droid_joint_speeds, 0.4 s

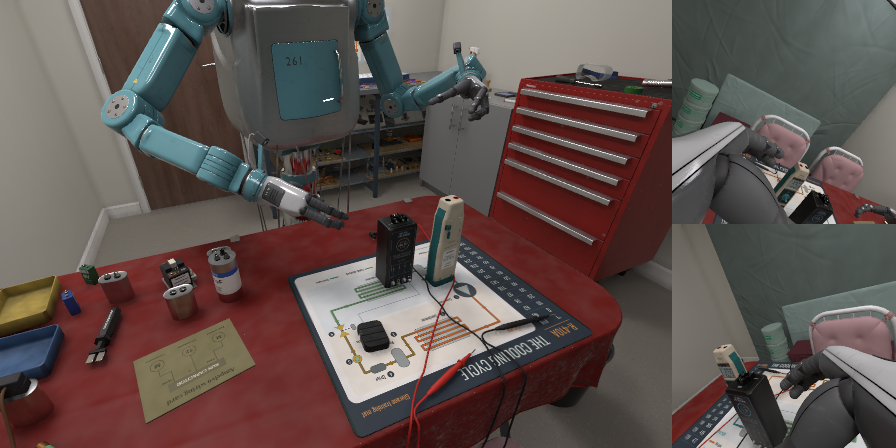R joints 21 46 -38 92 94 -24 16, 493 -170 172, 3 85 -53, 100 -3 0, 76, tips 15 1 125, 21 93 126, 4 92 125. L joints 6 22 15 113 80 -69 32, 446 209 313, 3 -95 -31, -100 -5 7, 96, tips 15 12 123, 21 -106 124, 4 -106 125. Torso joints 382. Base. Camera 1021 -474 494, -74 45 -51, 53 85 -3

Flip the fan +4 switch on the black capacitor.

[-0.04, 0.02, 0.03, 0.02, 0.05, 0.00, -0.05, 0.21, 0.000, 0.000, 0.000, 0.000, 0.000, 0.000, 0.000, 0.000, 0.000, -0.02, -0.01, -0.01, 0.06, -0.03, 0.01, 0.03, 0.00, 0.000, 0.000, 0.000, 0.000, 0.000, 0.000, 0.000, 0.000, 0.000, 0.000, 0.107, 0.139, -0.274]
